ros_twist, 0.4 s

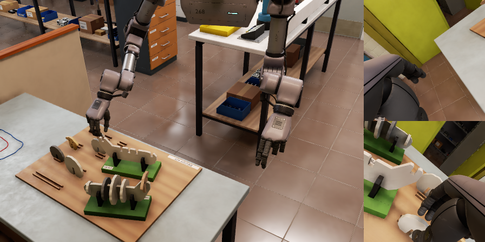R 311 -433 116, 6 -1 -100, 97 -23 6, 24, tips 15 27 124, 22 66 125, 5 66 125, -11 40 66, -27 38 59. L 444 240 231, 5 -1 -100, -96 26 -5, 96, tips 15 12 123, 26 -105 124, 5 -106 125, -11 -40 66, -27 -38 60. Base. Camera 1378 227 983, -79 -23 -56, -26 96 -3

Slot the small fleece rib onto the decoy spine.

right_twist: {linear: {x: 0.027, y: -0.057, z: -0.011}, angular: {x: -0.01, y: 0.00, z: -0.06}}
right_gripper: {position: 0.024}
right_thumb: {thumb_x: 0.000, thumb_y: 0.000, thumb_z: 0.000}
right_index: {index_x: 0.000, index_y: 0.000, index_z: 0.000}
right_middle: {middle_x: 0.000, middle_y: 0.000, middle_z: 0.000}
right_ring: {ring_x: 0.000, ring_y: 0.000, ring_z: 0.000}
right_little: {little_x: 0.000, little_y: 0.000, little_z: 0.000}
left_twist: {linear: {x: 0.000, y: 0.000, z: 0.000}, angular: {x: 0.00, y: 0.00, z: 0.00}}
left_gripper: {position: 0.096}
left_thumb: {thumb_x: 0.000, thumb_y: 0.000, thumb_z: 0.000}
left_index: {index_x: 0.000, index_y: 0.000, index_z: 0.000}
left_middle: {middle_x: 0.000, middle_y: 0.000, middle_z: 0.000}
left_ring: {ring_x: 0.000, ring_y: 0.000, ring_z: 0.000}
left_little: {little_x: 0.000, little_y: 0.000, little_z: 0.000}
cmd_vel: {linear: {x: 0.000, y: 0.000}, angular: {z: 0.000}}
